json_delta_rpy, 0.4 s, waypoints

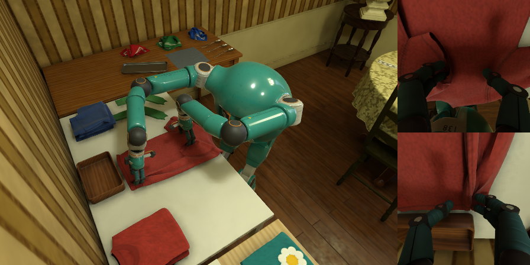R 655 -165 33, 18 -11 -98, 33 94 -5, 38, tips 0 -28 145, 12 28 147, -12 27 147. L 339 -153 29, -3 -6 -100, -33 -94 7, 70, tips 0 44 145, 12 -43 146, -12 -43 146. Base. Camera 990 469 958, -55 -45 -71, -63 78 -1

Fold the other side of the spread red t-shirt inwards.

{"right": {"position": {"x": 1.2, "y": 1.9, "z": 1.4}, "rotation": {"roll": 1.0, "pitch": 0.2, "yaw": 0.1}, "grip": 0.18, "thumb": {"thumb_x": 0.0, "thumb_y": 8.0, "thumb_z": 0.0}, "index": {"index_x": 0.0, "index_y": -7.7, "index_z": 0.0}, "middle": {"middle_x": 0.0, "middle_y": -7.9, "middle_z": 0.0}}, "left": {"position": {"x": -2.7, "y": -6.8, "z": 0.8}, "grip": 0.56, "thumb": {"thumb_x": 0.0, "thumb_y": 0.2, "thumb_z": 0.0}, "index": {"index_x": 0.0, "index_y": -0.4, "index_z": 0.0}, "middle": {"middle_x": 0.0, "middle_y": -0.5, "middle_z": -0.2}}, "base": {"forward": -0.1, "left": 0.1, "turn_left": 0.0}}
